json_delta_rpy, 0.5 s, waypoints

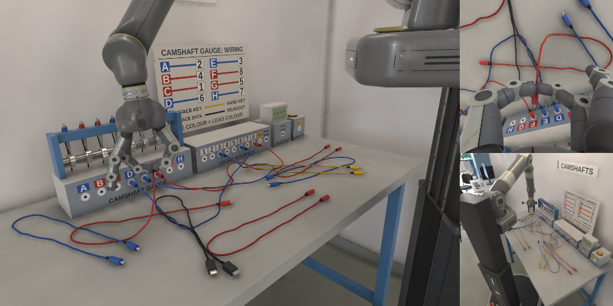R 599 75 978, -11 1 -99, 87 48 -9, 0, tips 0 -13 158, 30 95 176, 0 8 161, -30 96 176. Base. Camera 230 698 1255, 25 -91 -33, -97 -25 -4

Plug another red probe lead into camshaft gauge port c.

{"arm": {"position": {"x": 79.9, "y": -4.6, "z": -55.4}, "rotation": {"roll": 0.5, "pitch": 3.9, "yaw": 31.9}, "thumb": {"thumb_x": 0.0, "thumb_y": 7.1, "thumb_z": -4.3}, "index": {"index_x": 0.0, "index_y": 0.6, "index_z": 0.1}, "middle": {"middle_x": 0.0, "middle_y": -12.5, "middle_z": -7.6}, "ring": {"ring_x": 0.0, "ring_y": -0.5, "ring_z": 0.2}}}
